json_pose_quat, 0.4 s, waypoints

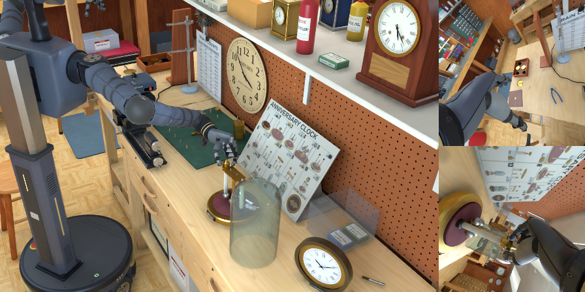R 90 -763 173, -84 -46 -29, 48 -88 0, 17, tips 15 24 125, 15 69 126, 6 43 74, -10 40 66, -21 39 59. L 540 176 457, 0 0 -100, -100 0 0, 96, tips 15 12 123, 21 -106 124, 4 -106 125, -13 -107 122, -28 -104 102. Base. Camera -1114 -1381 1111, 74 40 -54, 48 -88 0
{"right": {"position": [0.090, -0.763, 0.173], "rotation": [0.149, 0.778, 0.199, -0.577], "gripper": 0.017, "thumb": [0.015, 0.024, 0.125], "index": [0.015, 0.069, 0.126], "middle": [0.006, 0.043, 0.074], "ring": [-0.010, 0.040, 0.066], "little": [-0.021, 0.039, 0.059]}, "left": {"position": [0.540, 0.176, 0.457], "rotation": [0.000, 0.707, -0.707, 0.000], "gripper": 0.096, "thumb": [0.015, 0.012, 0.123], "index": [0.021, -0.106, 0.124], "middle": [0.004, -0.106, 0.125], "ring": [-0.013, -0.107, 0.122], "little": [-0.028, -0.104, 0.102]}, "base": [0.000, 0.000, 0.000]}

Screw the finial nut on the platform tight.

{"right": {"position": [0.088, -0.760, 0.172], "rotation": [0.280, 0.709, 0.377, -0.527], "thumb": [0.015, 0.024, 0.124], "index": [0.015, 0.069, 0.125], "little": [-0.021, 0.039, 0.060]}, "left": {"position": [0.540, 0.176, 0.456]}}
